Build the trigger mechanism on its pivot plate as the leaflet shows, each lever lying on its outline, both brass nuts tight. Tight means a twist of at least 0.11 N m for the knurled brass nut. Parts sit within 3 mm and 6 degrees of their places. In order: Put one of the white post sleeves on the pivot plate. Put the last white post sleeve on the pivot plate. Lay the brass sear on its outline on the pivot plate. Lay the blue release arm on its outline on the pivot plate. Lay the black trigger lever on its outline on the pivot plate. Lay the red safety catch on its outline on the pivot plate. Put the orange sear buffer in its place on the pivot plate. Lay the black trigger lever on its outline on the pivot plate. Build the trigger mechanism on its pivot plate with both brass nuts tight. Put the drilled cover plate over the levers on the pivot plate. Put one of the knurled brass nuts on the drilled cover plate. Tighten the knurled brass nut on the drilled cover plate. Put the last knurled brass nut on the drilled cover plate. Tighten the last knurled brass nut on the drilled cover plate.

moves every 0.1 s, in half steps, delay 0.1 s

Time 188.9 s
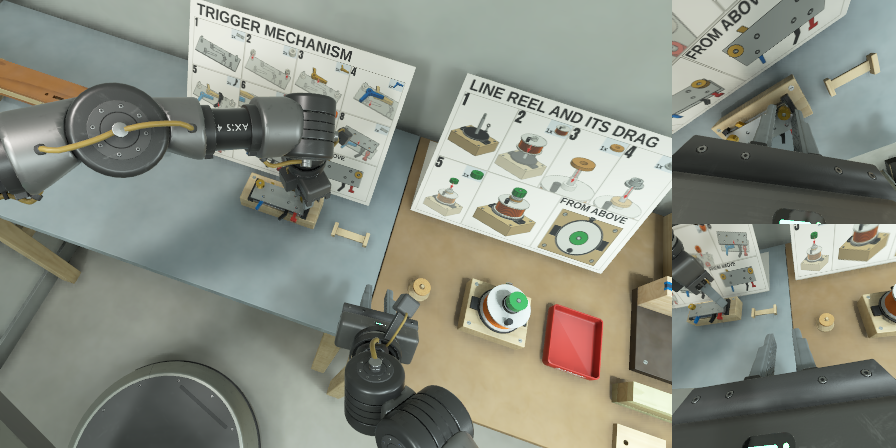C565 R534675301516565574598500478023e563615198 L502696353500600500562500422023e448609325

L500500500500390500500e501502498
L500500500500392500500e500500500
L500498500500392500500e500498500
L500500500499390502500e501498498
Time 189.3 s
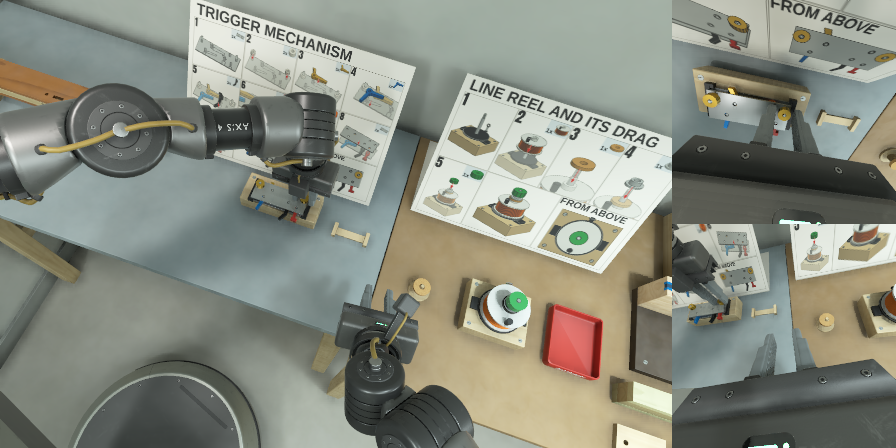C565 R534675301516565574598500478023e563615198 L502696353500600500600500495023e448609325

L500498500499390502500
L498500499500392500500e499500502
L498500499500392500500e495494507
L497500501500390500500e497494507
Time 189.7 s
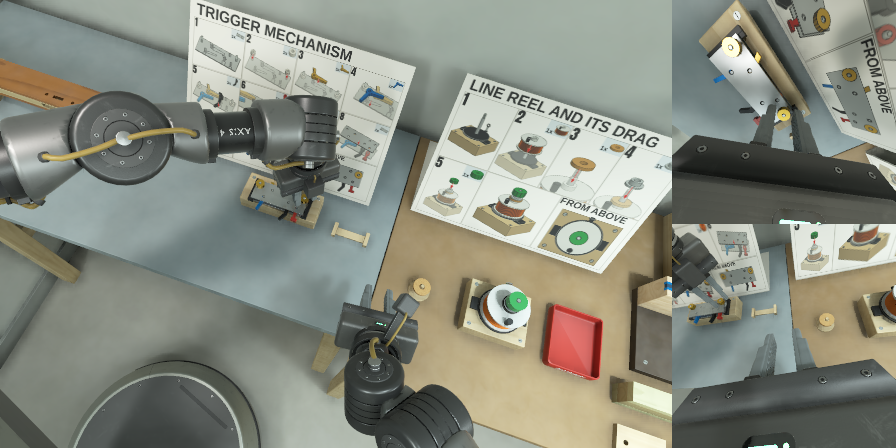C565 R534675301516565575598500478023e563615198 L502696353500600500581500559023e448609325

L500500500500392500500e501500498
L500500500500392500500e501502498
L501498498500392500500e498500499
L500500500500398500489e501498503
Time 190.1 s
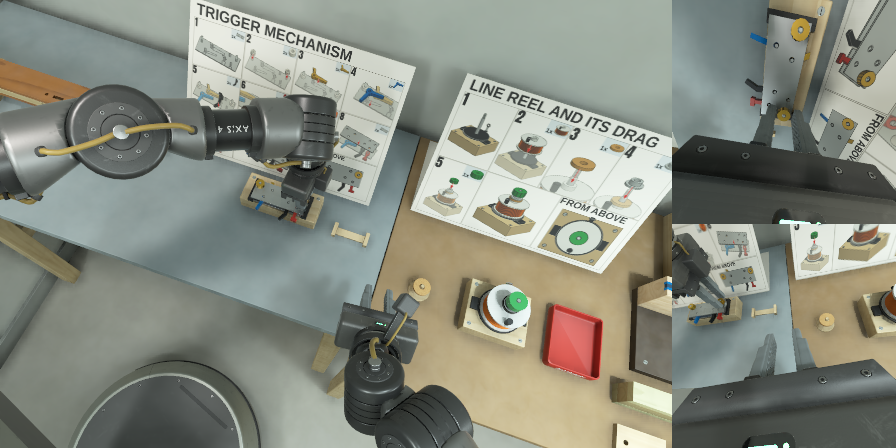C565 R534675301516565574598500478023e563615198 L502696353500600500518500598023e448609325

L500500500500432500500
hold
L500500500500494500500
hold
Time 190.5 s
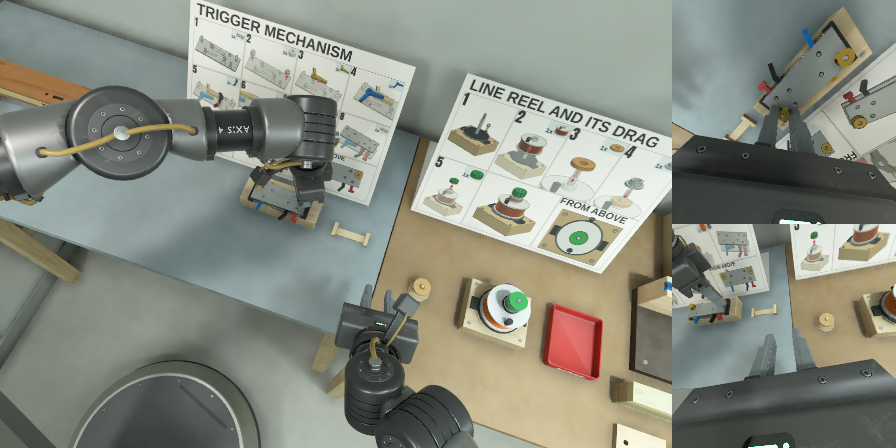C565 R534675301516565574598500478023e563615198 L502696353500600500479500598016e448609325

L500500500500500500495
hold
hold
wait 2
L500500500500538500490
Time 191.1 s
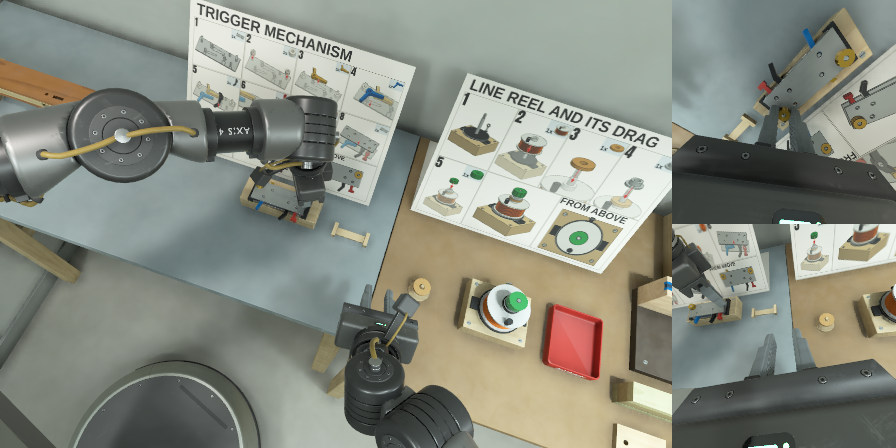C565 R534675301516565574598500478023e563615198 L502696353500600500480500598016e448609324

L500500500500576500500
L498500499498594499500
L498500499498596499500
L498500499500596500500
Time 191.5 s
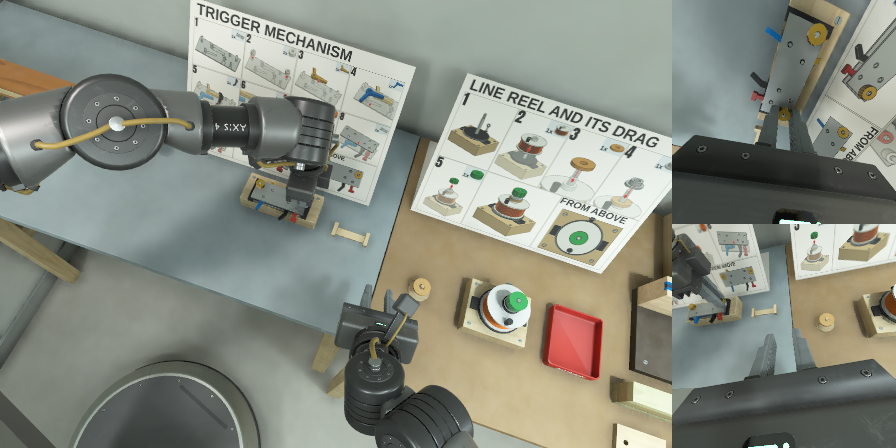C565 R534675301516565574598500478023e563615198 L502696353500600500544500590016e447605328

L498500499500594500500e498492504
L498500499500594500500e502500501
L499500502500596500500e500500500
L499500502500596500500e499502497
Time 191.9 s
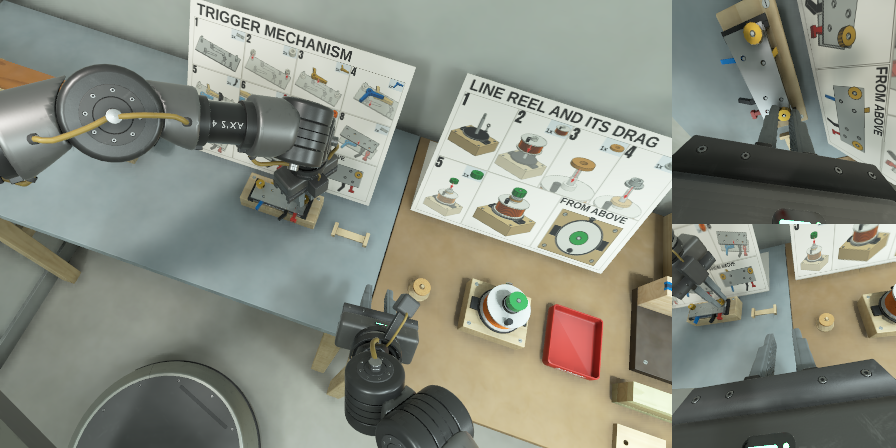C565 R534675301516565574598500478023e563615198 L502696353500600500586500551016e446603329

L500500500500596500500e501500498
L498500499500590500500e500502500
L498500499500582500500e500502500
L497500501500572500500e497500501
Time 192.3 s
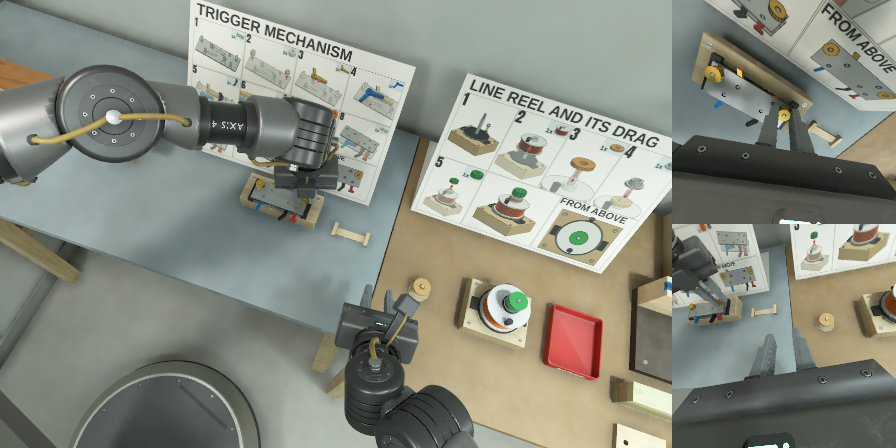C565 R534675301516565574598500478023e563615198 L502696353500600500599500484016e447603329

L497500501500564500500
L497500501500554500500e500502500
L498500499500548500500
L498500499500540500500e500502500
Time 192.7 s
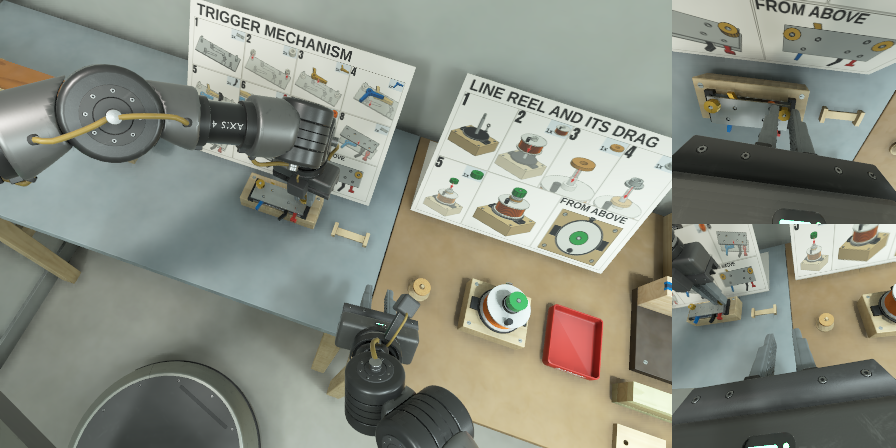C565 R534675300516565574598500478023e563615198 L502696353500600500588500452016e447603329

L498498499500538500500
L497498501500534500500
L497498501500534500500e502502501
L497498501500534500500
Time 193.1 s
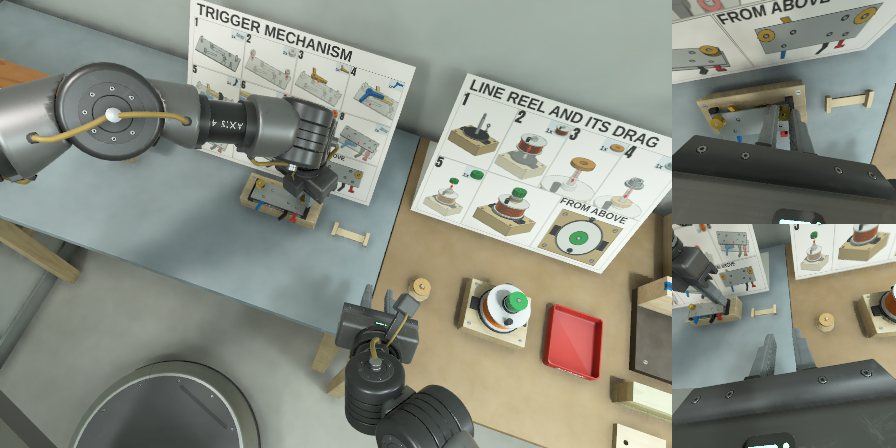C565 R534675301516565574598500478023e563615198 L502696353500600500573500431016e446603329

L497500501500534500500
L497500501500536500500e500502500
L497498501500536500500
L499498502500534500500
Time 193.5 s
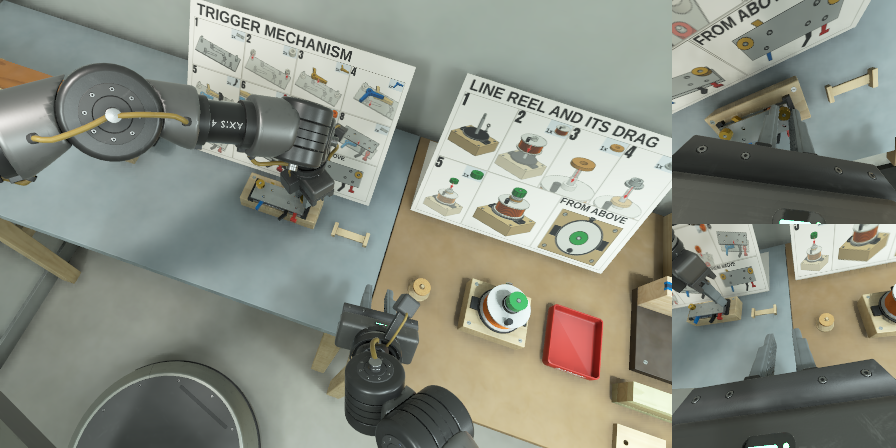C565 R534675301516565574598500478023e563615198 L502696353500600500554500416016e446603329

L499498502500532500500e499502497
L500498500500526500500
L498500499500518500500
L500500500500512500500
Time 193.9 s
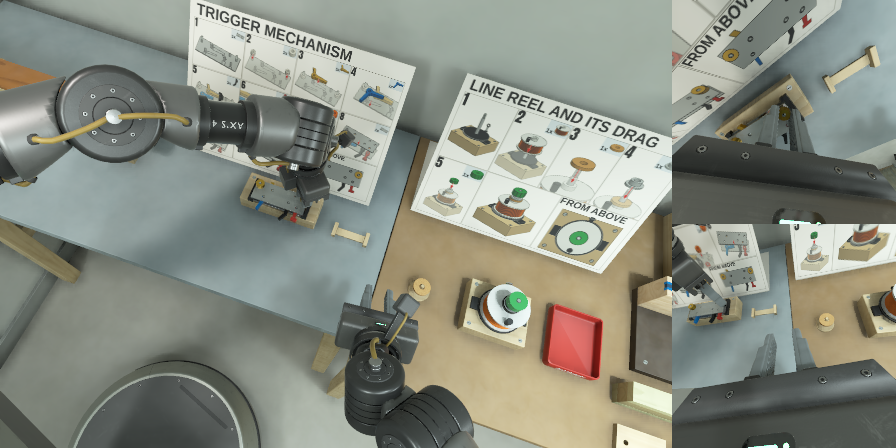C565 R534675301516565574598500478023e563615198 L502696353500600500538500407016e447603329

L500500500500498500500
hold
hold
L498500499500500500500
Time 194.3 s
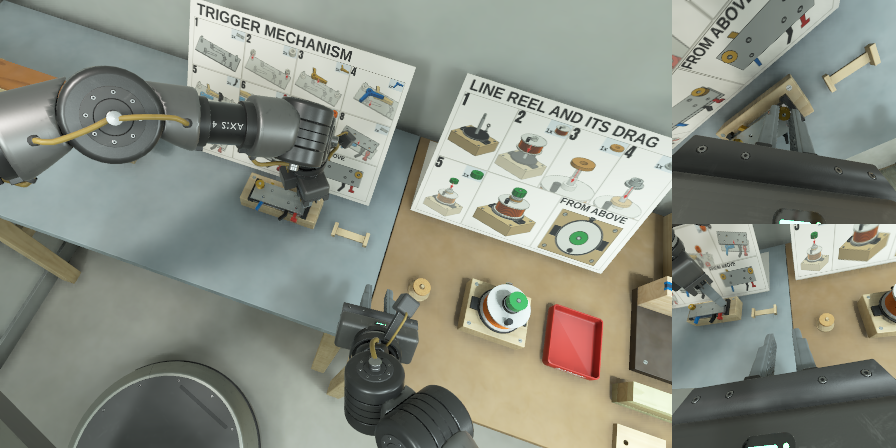C565 R534675301516565574598500478023e563615198 L502696353500600500538500408016e447603328

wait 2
L500500500500510500500
L500500500500524500500e502504496
L500500500500534500500
L500500500500534500500
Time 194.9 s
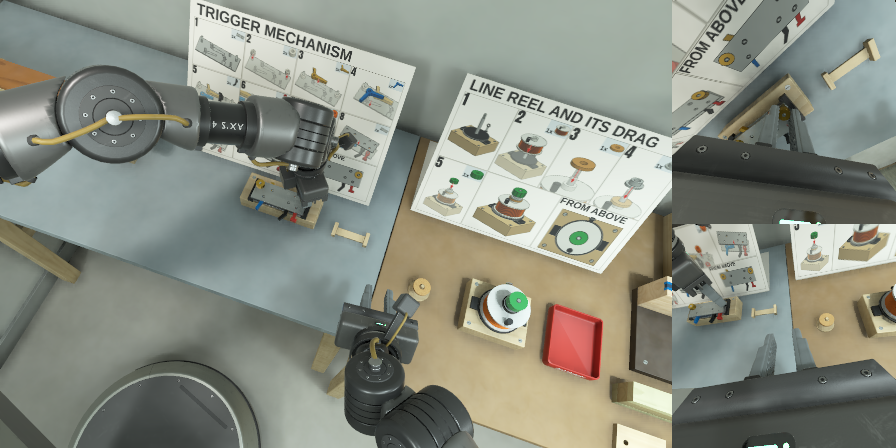C565 R534675300516565574598500478023e563615198 L502696353500600500525500403016e447604328

L498500499500524500500e499500502
L498500499500512500500
hold
hold
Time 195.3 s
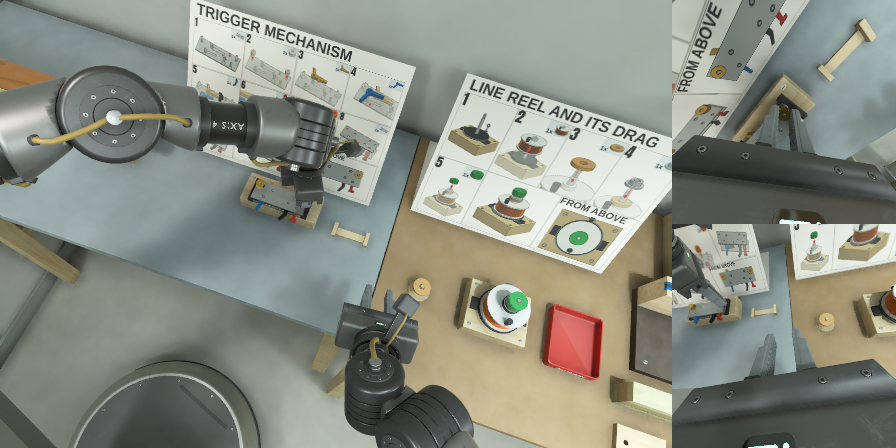C565 R534675301516565574598500478023e563615198 L502696353500600500515500401016e447604328

hold
L500500500500514500500
L500500500500524500500
L500500500500520500500
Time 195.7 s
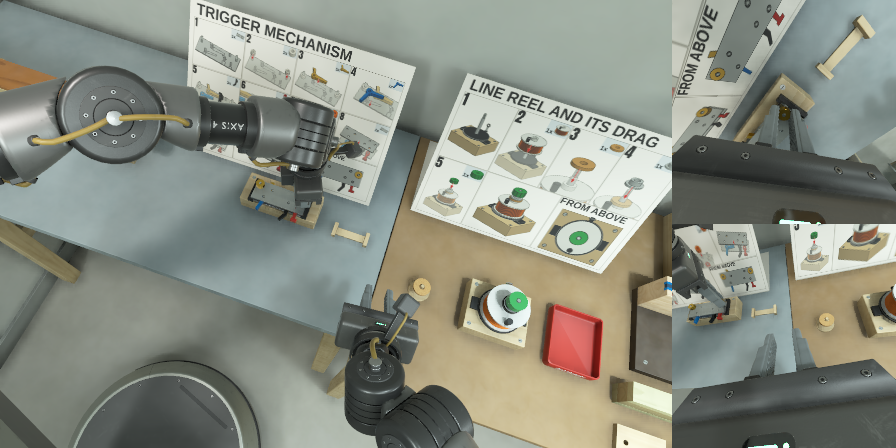C565 R534675301516565575598500478023e563615198 L502696353500600500507500400016e447603328

L498500499500510500500
hold
hold
L500500500498500499515
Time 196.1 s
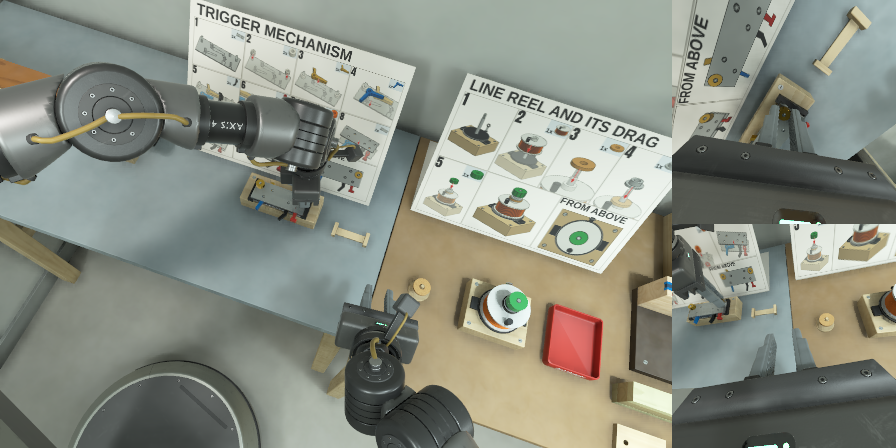C565 R534675301516565574598500478023e563615198 L502696353500600500503500400016e447603329

L500500500498500499508
hold
hold
hold
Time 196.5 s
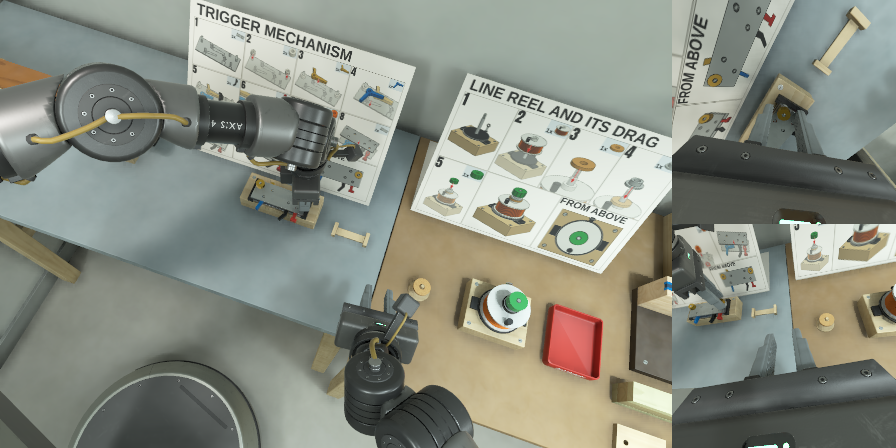C565 R534675301516565574598500478023e563615198 L502696352500600500503500400031e446603329

hold
hold
hold
hold
L500486500e498492504
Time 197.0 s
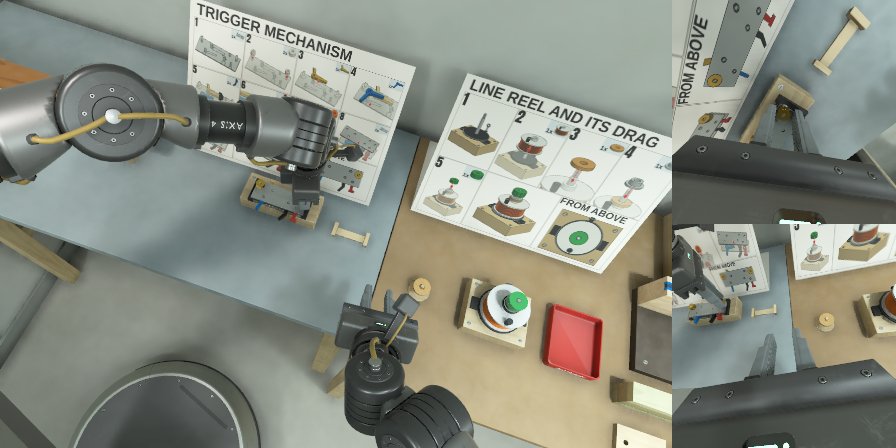C565 R534675301516565574598500478023e563615198 L502696353500600499503499400024e446603329

L496472500501500498500e492482518
L486450503501502492500e459454556
L473434502500504485505
L458426502500508474500e389432620
